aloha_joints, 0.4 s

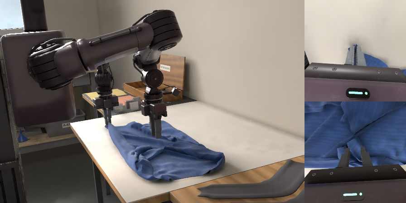R joints 105 15 -111 104 -70 10 -6, 416 -15 904, 0 0 -100, 8 -100 0, 27. L joints 109 94 -123 113 -78 -7 21, 337 440 851, 0 0 -100, 100 4 0, 5. Torso joints 709. Base. Camera 11 -1168 1307, 32 92 -22, 94 -34 -8
[1.900, 1.640, -2.141, 1.980, -1.358, -0.119, 0.370, 0.04, 1.833, 0.258, -1.935, 1.818, -1.223, 0.177, -0.103, 0.25, 0.709, 0.000, 0.000, 0.000]

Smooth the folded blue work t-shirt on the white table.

[1.900, 1.640, -2.141, 1.980, -1.358, -0.119, 0.369, 0.06, 1.815, 0.228, -1.957, 1.821, -1.191, 0.148, -0.207, 0.25, 0.709, 0.000, 0.000, 0.000]
